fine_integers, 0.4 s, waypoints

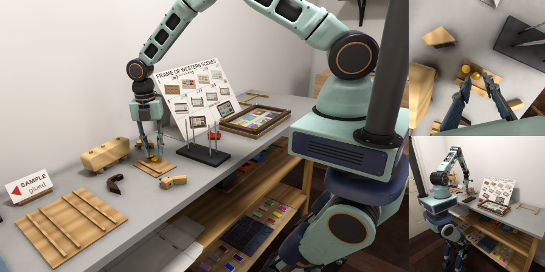R 544 255 53, -1 0 -100, -76 -66 1, 34. Base. Camera -167 747 477, 63 -66 -41, -74 -66 -6
54417,25523,5260,28556,-13028,-109,3351,0,0,0

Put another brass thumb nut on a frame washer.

54678,25555,3170,28561,-13126,-63,3351,1,15,0
